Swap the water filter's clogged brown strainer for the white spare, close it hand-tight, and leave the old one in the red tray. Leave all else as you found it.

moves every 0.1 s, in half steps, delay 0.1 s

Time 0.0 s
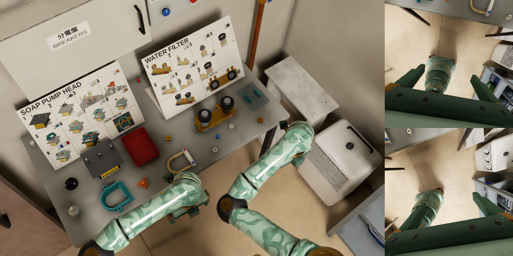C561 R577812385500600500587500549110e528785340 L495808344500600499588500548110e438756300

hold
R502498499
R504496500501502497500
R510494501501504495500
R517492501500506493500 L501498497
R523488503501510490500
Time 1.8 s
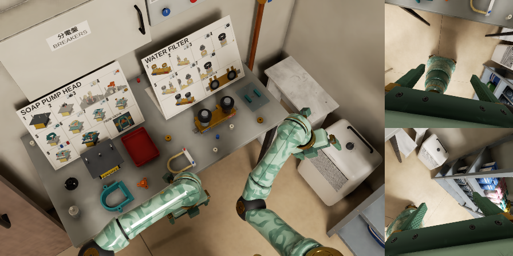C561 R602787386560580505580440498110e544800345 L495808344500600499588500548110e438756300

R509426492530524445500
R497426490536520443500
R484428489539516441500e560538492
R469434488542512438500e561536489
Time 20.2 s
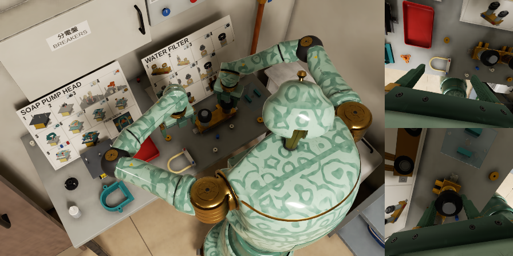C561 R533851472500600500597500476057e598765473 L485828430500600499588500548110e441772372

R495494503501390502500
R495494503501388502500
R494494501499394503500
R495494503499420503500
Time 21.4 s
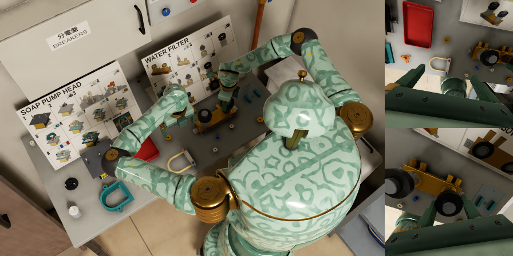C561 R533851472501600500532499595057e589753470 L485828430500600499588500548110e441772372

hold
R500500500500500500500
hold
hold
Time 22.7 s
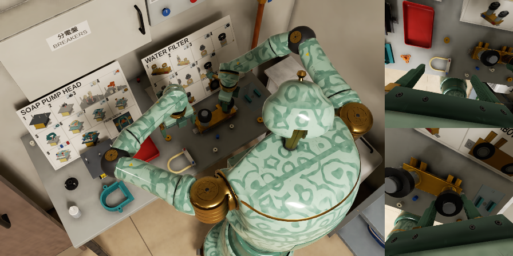C561 R533851472501600500531499595065e588751470 L485828430500600499588500548110e441772372

hold
R499498498501514502500e509506504
R498494501501554502500e519514508
R498492504501590502500
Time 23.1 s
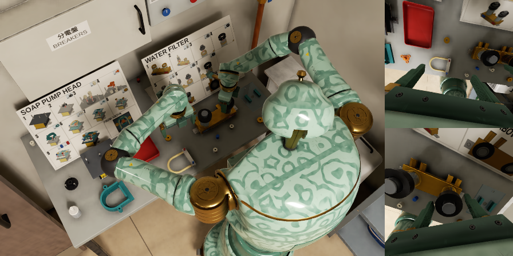C561 R533851472501600500535499594073e588751470 L485828430500600499588500548110e441772372

R498496504500608500500
R499498498500610500500
R501500497500610500500
R502500499500608500500
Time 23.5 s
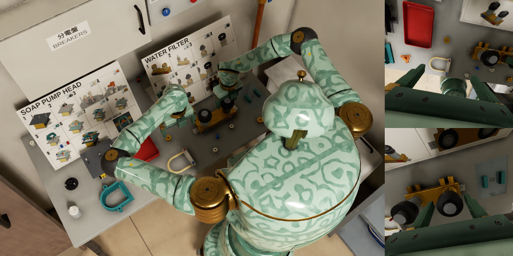C561 R532850472500600500588500547073e590753471 L485828430500600499588500548110e441772372

R500500500500610500500
R500498500500610500500
R502498499499610498500
R502500499499610498500
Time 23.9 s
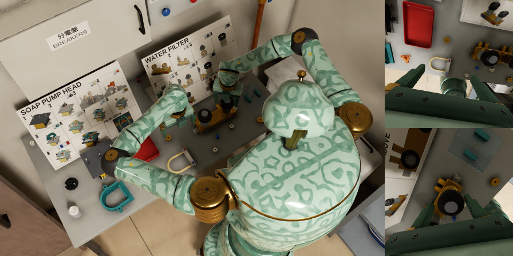C561 R532850472500600500595500469073e591754471 L485828430500600499588500548110e441772372

R500500500500612500500
R500498500500610500500
R502498499500610500500
R501500497502610499500
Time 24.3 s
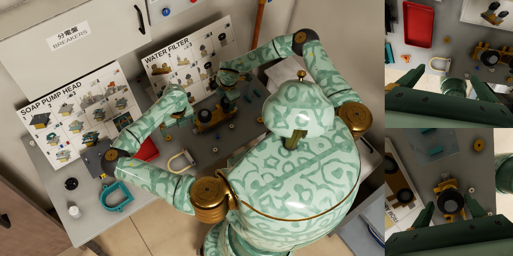C561 R532850472500600500543499410073e592756471 L485828430500600499588500548110e441772372

R499500498502610499500e500502500
R499500498499608498500
R502498499499610498500
R502498499500610500500
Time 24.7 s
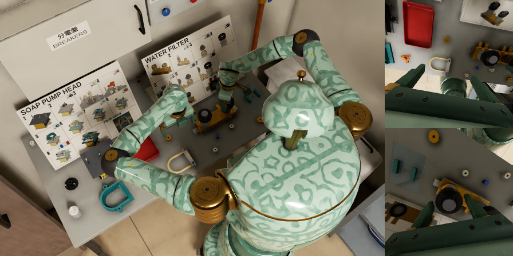C561 R532851472500600500464500407073e593757472 L485828430500600499588500548110e441772372

R500498500502610499500
R502500499501610497500
R502500499499610498500
R500500500500610500500
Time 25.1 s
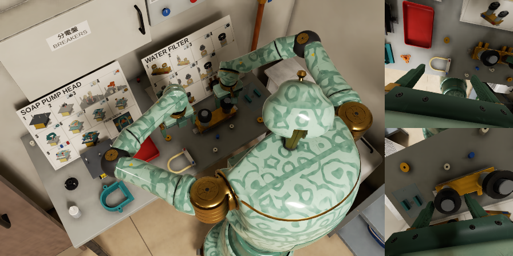C561 R532850472500600500408500462073e594759472 L485828430500600499588500548110e441772372

R502500499502610499500
R501500497502610499500
R502500499499610498500
R500498500499610498500
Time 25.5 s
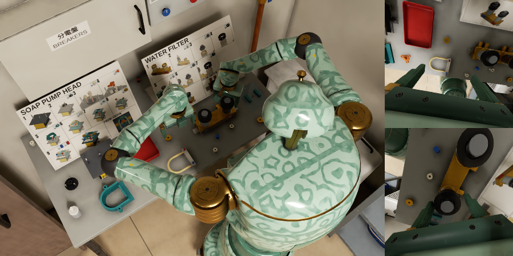C561 R532851472500600500409500541073e596762472 L485828430500600499588500548110e441772372

R502500499499610498500
R500500500502608499500e504508500
R501500497502608499500
R500500496500602500500e513530499
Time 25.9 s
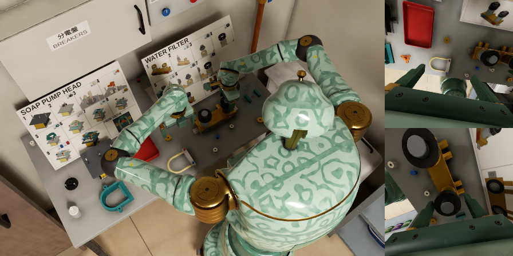C561 R532851472500600500467500594073e598765473 L485828430500600499588500548110e441772372

R500500496499580498500e532588490
R501500497499564498500
R504502500499556498500
R504504500502548499500
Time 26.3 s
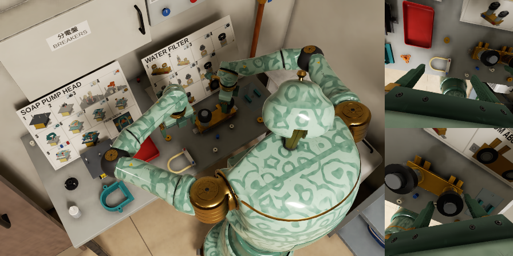C561 R531850472500600500529500596073e602781470 L485828430500600499588500548110e441772372

R503504501502528499500
hold
R500498500
R501498497500500500460
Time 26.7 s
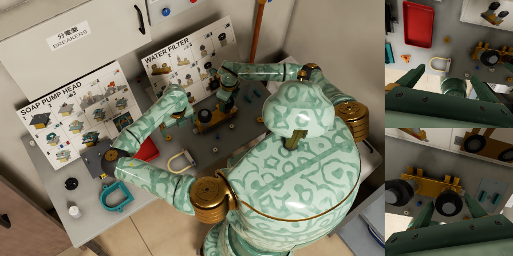C561 R532851472500600500550500586073e604794465 L485828430500600499588500548110e441772372

R501498497500500500460
R499500498500500500460
R500500500500498500490
R500500500500486500490
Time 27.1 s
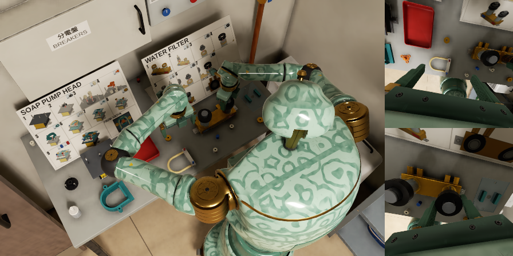C561 R532850472500600500550500586056e604795464 L485828430500600499588500548110e441772372

R500500500500446500490
R500498500499408503500
R500498500499392503500
R500498500499392503500
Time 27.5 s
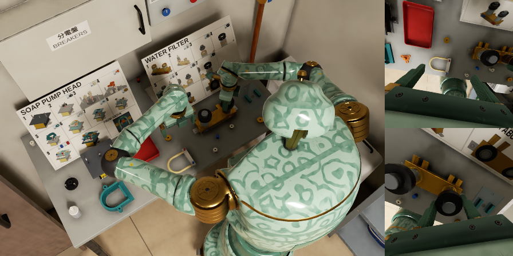C561 R532850472500600500516500599056e604792466 L485828430500600499588500548110e441772372

R500498500499392503500
R500498500499390503500
R500498500499390503500
R500498500499390503500
